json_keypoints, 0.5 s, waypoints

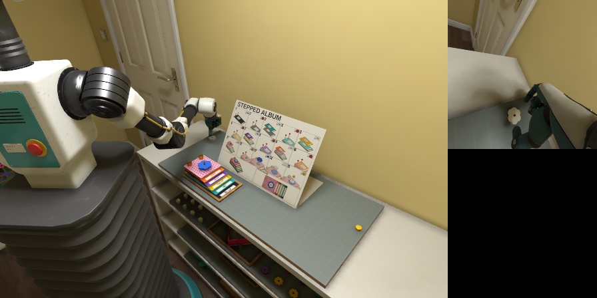R 627 -296 855, -1 0 -100, 100 4 -1, 36, tips 16 12 113, 15 82 114, 6 43 74, -10 40 66, -21 39 59. Base. Camera -567 -550 1558, 82 14 -56, 11 -99 -8
{"arm": {"points": [627.2, -296.3, 975.3, 598.7, -297.6, 855.4, 654.6, -295.3, 855.2], "thumb": [15.7, 11.6, 113.1], "index": [14.8, 82.1, 114.0], "middle": [6.4, 43.1, 73.7], "ring": [-9.8, 40.0, 65.7], "little": [-21.4, 39.1, 59.4]}, "base": [0.0, 0.0, 0.000]}

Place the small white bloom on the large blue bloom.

{"arm": {"points": [629.3, -298.1, 933.3, 607.2, -298.5, 813.3, 651.0, -297.1, 813.2], "thumb": [16.2, 20.9, 106.2], "index": [16.5, 73.2, 106.8], "middle": [6.4, 42.9, 73.1], "ring": [-9.9, 40.0, 65.6], "little": [-21.0, 39.1, 59.5]}, "base": [0.2, 0.1, 0.001]}
